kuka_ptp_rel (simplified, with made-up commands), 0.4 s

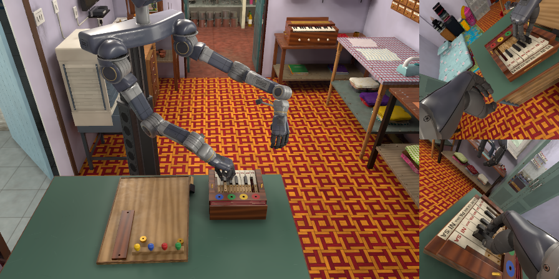R joints -26 31 33 71 15 -69 -54, 587 -77 924, 9 3 -100, 72 69 8, 6, tips 16 36 125, 24 57 126, 7 57 126, -10 43 56, -22 42 51. L joints 26 67 -62 41 78 -69 -44, 646 199 991, -13 5 -99, -64 76 12, 20, tips 15 -29 124, 21 -64 125, 4 -64 126, -12 -65 122, -28 -67 109. Torso joints 710. Base. Camera 1282 -953 1890, -55 62 -56, 75 67 0

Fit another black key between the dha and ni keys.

R: PTP_REL {A1 0.01, A2 -0.06, A3 -0.01, A4 0.07, A5 0.05, A6 -0.01, A7 -0.01}
R: GRIP(8.4)
R: SET_thumb({thumb_x -2.2, thumb_y -16.8, thumb_z 5.3})
R: SET_index({index_x 1.7, index_y 9.3, index_z 2.8})
R: SET_middle({middle_x 0.4, middle_y 8.2, middle_z 2.7})
L: PTP_REL {A1 0.05, A2 -0.01, A3 -0.02, A4 0.12, A5 -0.03, A6 -0.01, A7 0.07}
L: GRIP(19.7)
